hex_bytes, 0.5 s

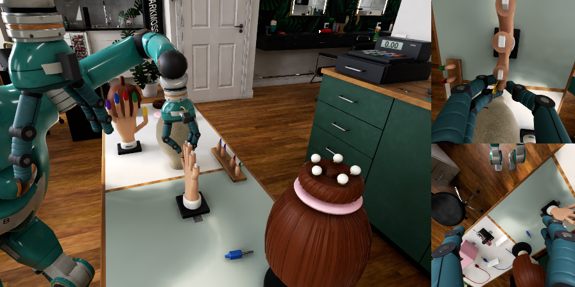R -215 192 349, 0 100 0, 32 0 95, 126, tips 0 -75 146, 12 74 147, -12 74 147. L -89 377 674, 7 100 -2, -93 6 -37, 5, tips 0 11 144, 12 -14 146, -12 -7 144. Camera 533, 1 47 88, 100 -2 0

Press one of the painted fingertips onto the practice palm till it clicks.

8008008008008008000008008008008008008008008008007FD80584A800800800FFF8007C47D48007E98088008617CA
